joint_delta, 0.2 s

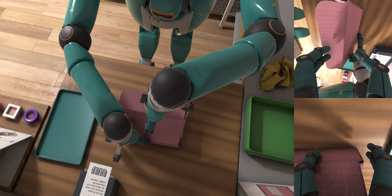R joints 90 27 -58 52 -106 92 -46, 604 -78 56, -6 2 -100, -5 -100 -2, 120, tips 0 -69 145, 12 68 147, -12 68 146. L joints 107 29 -57 60 -84 103 54, 548 -5 245, -15 -17 -97, 99 -4 -14, 63, tips 0 40 146, 12 -39 147, -12 -39 146. Torso joints 443. Base. Camera 751 19 817, -39 -6 -92, -14 99 -1

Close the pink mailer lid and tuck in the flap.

R500500500499500500500501t500499500i500501500m500500500 L472513496546494482519501t500500500i500499500m500500500
